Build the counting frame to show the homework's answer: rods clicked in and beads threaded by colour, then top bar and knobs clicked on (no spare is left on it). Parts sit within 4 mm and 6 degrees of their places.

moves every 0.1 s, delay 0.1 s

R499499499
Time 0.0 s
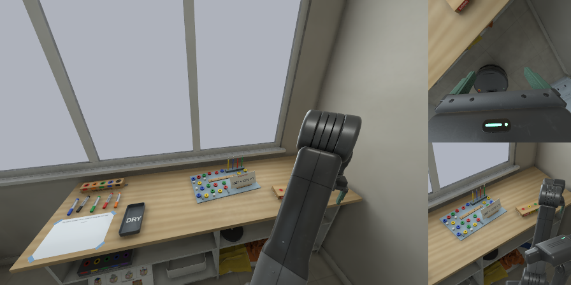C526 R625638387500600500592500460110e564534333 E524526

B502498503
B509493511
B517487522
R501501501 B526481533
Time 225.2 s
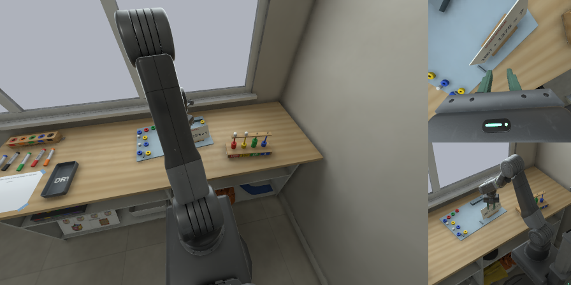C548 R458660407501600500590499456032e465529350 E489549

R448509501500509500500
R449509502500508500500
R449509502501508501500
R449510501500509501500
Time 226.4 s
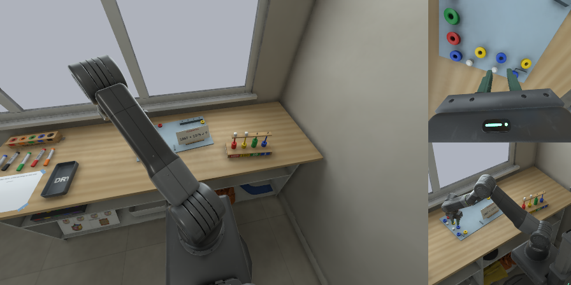C548 R392675410501600500566499425032e428554352 E489549

R493515500
R499509500
R501504499500500500500
hold
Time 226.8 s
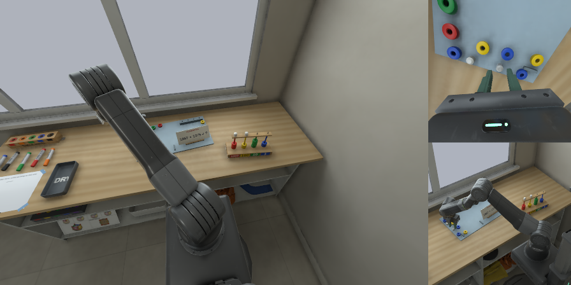C548 R390680410501600500566500425032e425558353 E489549

hold
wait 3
R503499500
hold
R502498500
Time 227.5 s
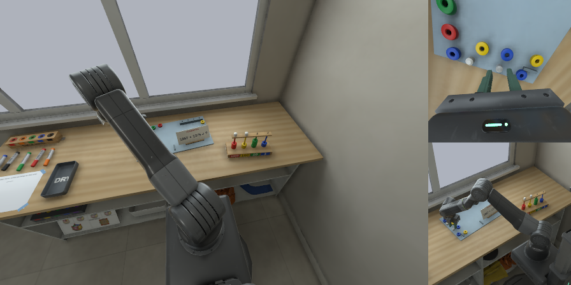C548 R390680410501600500566500425032e426558353 E489549

hold
hold
R501505500
R501511500500501500500
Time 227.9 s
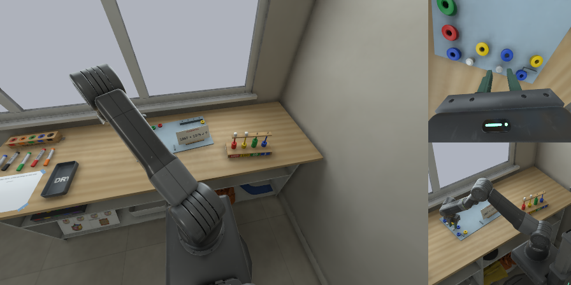C548 R390681411501600500566500425032e425558354 E489549

R501515500
R501514500
R501509500
R501504499
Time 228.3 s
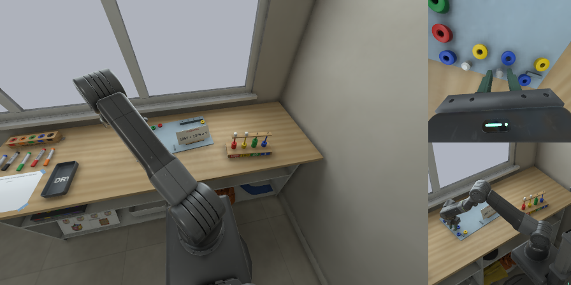C548 R390687411501600500565499424032e424562355 E489549

R501501499
hold
R501499500500500501468
hold
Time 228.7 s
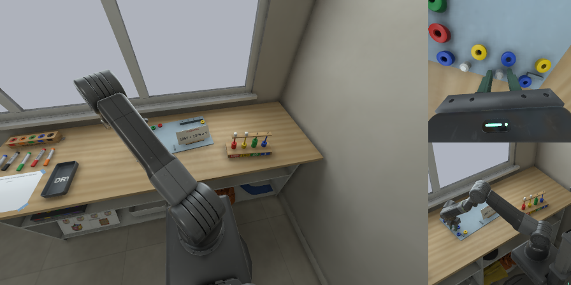C548 R390688411500600500565500424032e424562355 E489549

R501499499500500500500
hold
hold
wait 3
R501492500
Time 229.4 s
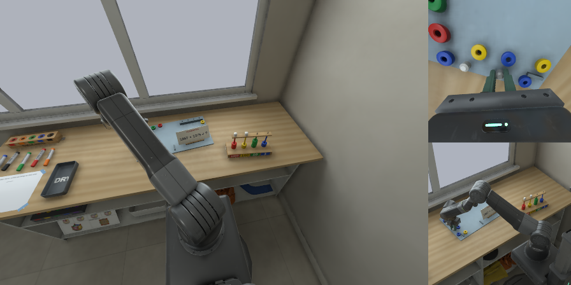C548 R390688411500600500565500424017e424562355 E489549

R503483500
R511473499500498500500
R521467498500497500500
R534471498500495500500
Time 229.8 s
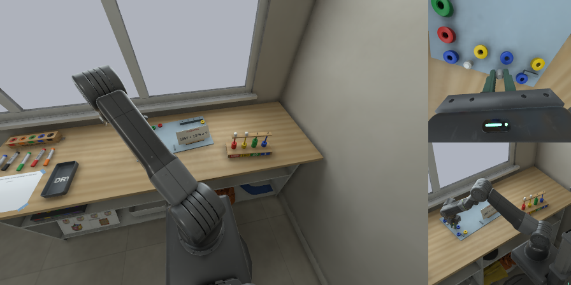C548 R394679411500600500567500425017e429554353 E489549

R545479498500493500500
R551485498500492500500
R552488498500492500500
R551489497500492499500
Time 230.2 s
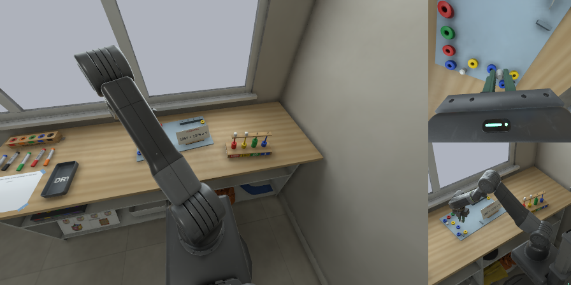C548 R413670410500600500574500433017e441543352 E489549

R551489498500492499500
R552489498500492500500
R552489497500492500500
R551489497500492499500
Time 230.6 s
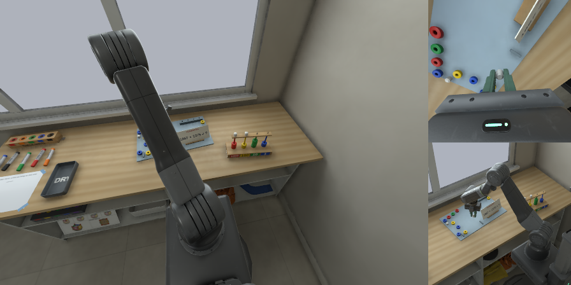C548 R436666409500600500582500443017e454535352 E489549

R551489498500492499500
R551489498500492500500
R551489498500492500500
R551489497500493499500
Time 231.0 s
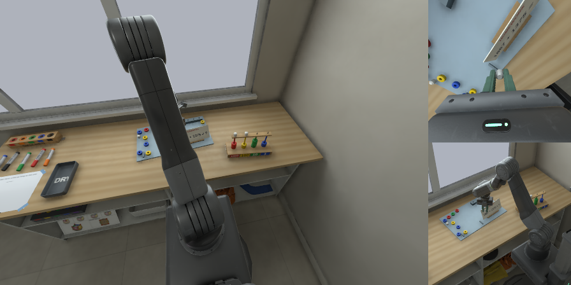C548 R458661408500600500589501454017e467529351 E489549

R551489497500493499500
R551489498500492500500
R551489498500492500500
R551489498500492499500
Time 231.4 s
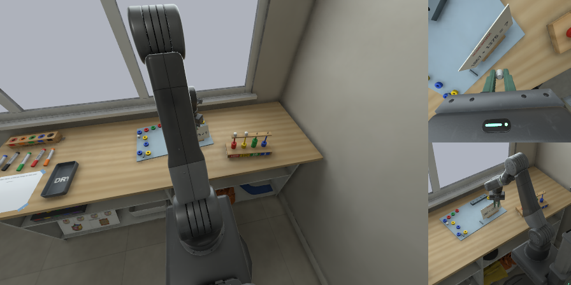C548 R481657407499600500593501464017e479525349 E489549

R551489497500492499500
R551490497500492499500
R551489498500492499500
R550489498499492499500
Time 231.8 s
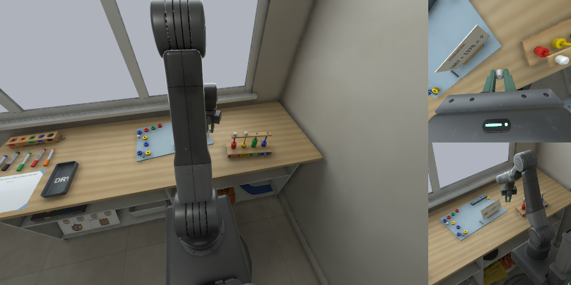C548 R503652406500600500597500477017e491523347 E489549

R550489498500492500500
R551489497500492500500
R551489497500492499500
R550489497500492499500
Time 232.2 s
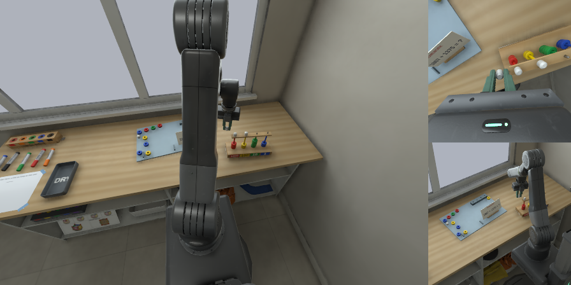C548 R526647406500600500599500489017e501523346 E489549

R550489497500492500500
R550489497500492500500
R549491498500492499500
R544501498500493499500
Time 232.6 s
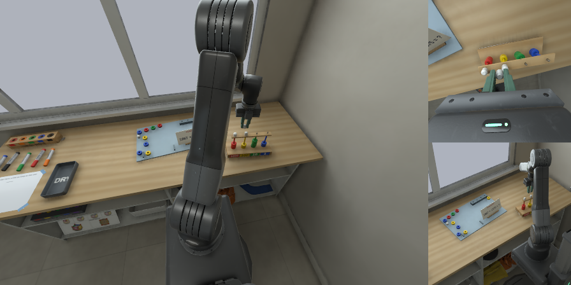C548 R548643405499600500600501501017e512524346 E489549

R535513498500495499500
R521518498500497499500
R508517499
R501512499
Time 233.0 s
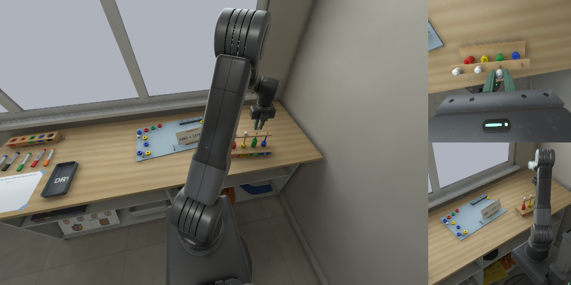C548 R561649404500600500600500508017e519529350 E489549

R499507498
hold
hold
hold
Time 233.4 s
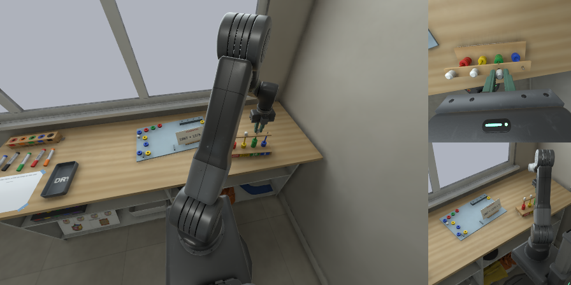C548 R562652404500600500600500508017e519530351 E489549

hold
hold
R498499499
hold
R498499499
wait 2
R499500499
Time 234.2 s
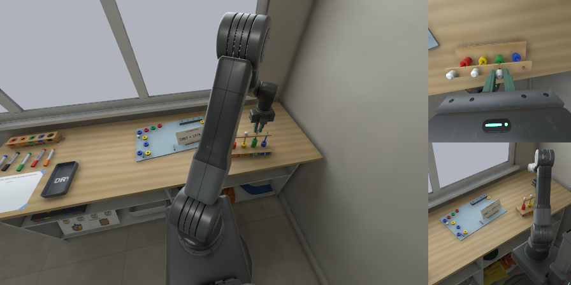C548 R561652404501600500600500508017e519530351 E489549

R499502499
R499504499
R500505499
R500506499
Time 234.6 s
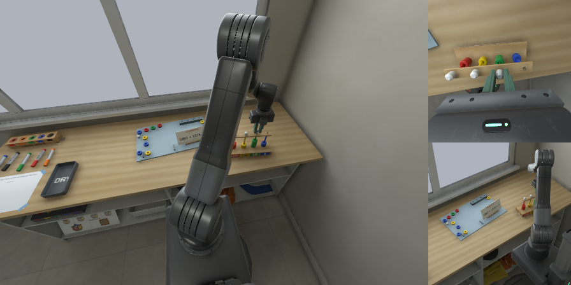C548 R561653404500600500600500508017e519531352 E489549

R499506499
R499507499
R499507499
R499508499
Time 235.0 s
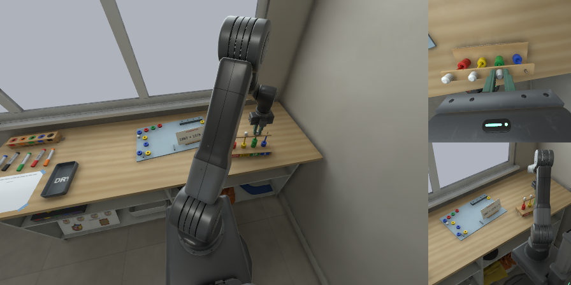C548 R561656405501600500600499508017e520532353 E489549

R499510499
R499511499
R499510499
R499506499
R499503499
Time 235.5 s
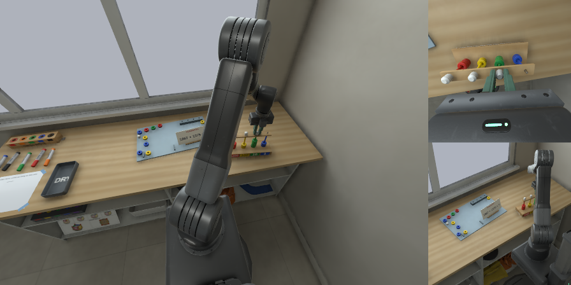C548 R561656405501600500600499508017e520532354 E489549

R499500499
R499498499
R499497499
hold
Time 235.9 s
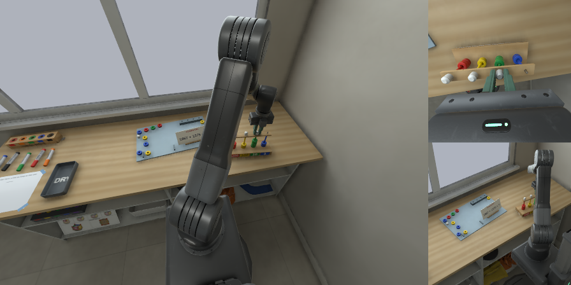C548 R561656404500600500600500508017e520532353 E489549

R499496499
hold
hold
R500496499500500500515
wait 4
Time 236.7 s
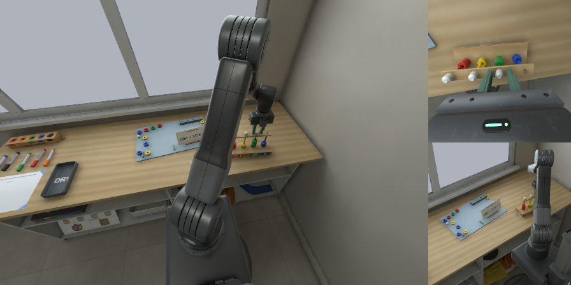C548 R561655404500600500600500508032e520531353 E489549

hold
R499496499
R499489499
R493481500501499500500
R482475501500498500500
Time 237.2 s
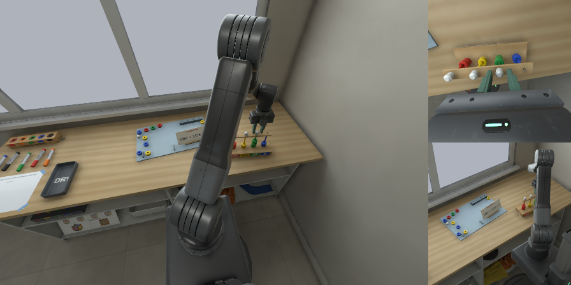C548 R561652405500600500600500508032e518529350 E489549

R469479502500497500500
R456494504500497500500
R449505505500496500500
R448508506500495500500
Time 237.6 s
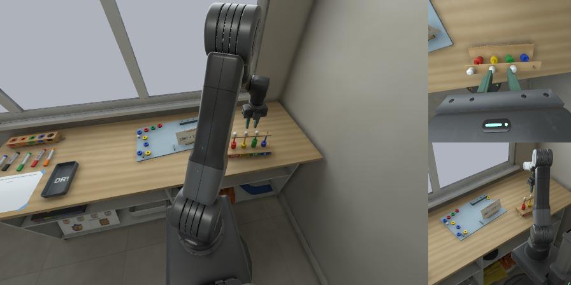C548 R546646407501600500599499513032e508525348 E489549

R448508506500496501500
R447508506500496501500
R447508505500496500500
R448508505500496500500
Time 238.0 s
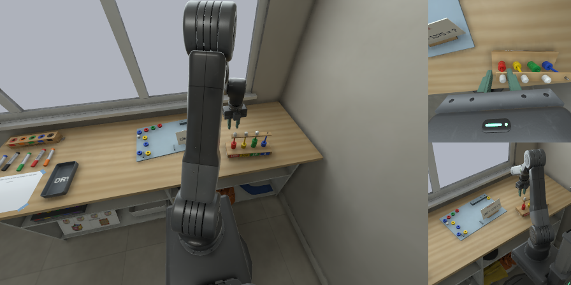C548 R523650410500600500598500520032e497525350 E489549

R448508505500495501500
R448507505500495501500
R448507506501496500500
R448508506501496500500
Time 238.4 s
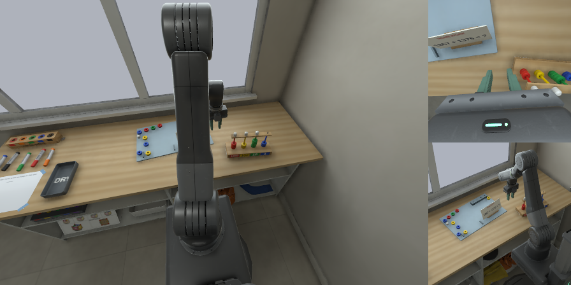C548 R500654412501600500596500526032e485526352 E489549

R449508505500495501500
R449508506500495501500
R449508506500496501500
R448508506500496500500
